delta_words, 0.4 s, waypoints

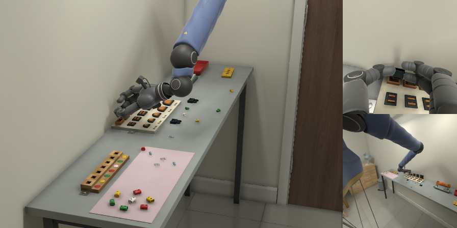R -181 647 1804, -83 42 37, 26 -29 92, 16, tips 0 -22 160, 15 13 158, -15 20 161. Base. Camera 722, 0 35 94, 100 -1 0

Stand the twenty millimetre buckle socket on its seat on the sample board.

R down 2 near 1 tipright 1 close 15t500506497i500500500m500490495 B500500500
